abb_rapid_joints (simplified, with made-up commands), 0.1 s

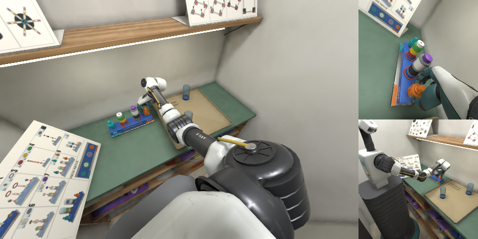R joints 48 9 56 37 -83 -57, 630 -221 78, 0 1 -100, 59 81 1, 31, tips 15 24 125, 24 70 125, 6 69 126, -10 40 66, -22 39 59. Torso joints 392. Base. Head -38 50. Camera 60 -51 669, 49 -39 -77, -62 -79 1
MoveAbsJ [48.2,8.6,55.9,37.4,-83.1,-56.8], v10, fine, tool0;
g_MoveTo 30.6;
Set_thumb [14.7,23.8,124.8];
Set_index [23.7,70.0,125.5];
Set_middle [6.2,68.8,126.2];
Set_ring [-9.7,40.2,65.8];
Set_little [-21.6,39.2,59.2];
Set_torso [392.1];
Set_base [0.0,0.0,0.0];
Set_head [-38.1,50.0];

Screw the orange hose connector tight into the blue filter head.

MoveAbsJ [48.1,8.6,56.0,37.3,-83.2,-56.7], v10, fine, tool0;
g_MoveTo 14.3;
Set_thumb [15.7,35.7,121.8];
Set_index [22.8,65.0,124.5];
Set_middle [6.2,63.8,124.1];
Set_ring [-9.7,40.2,62.8];
Set_little [-20.6,39.2,56.2];
